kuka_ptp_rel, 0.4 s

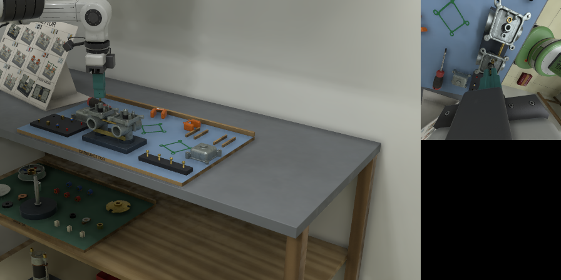R joints -72 76 99 129 -73 -92 2, 624 33 154, 0 0 -100, -87 -49 0, 4. Torso joints 534. Base. Camera -581 -1080 705, 78 48 -39, 53 -85 2

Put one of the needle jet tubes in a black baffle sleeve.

PTP_REL {A1 -0.16, A2 -0.65, A3 1.12, A4 -0.33, A5 1.21, A6 0.51, A7 0.23}
GRIP(0.0)
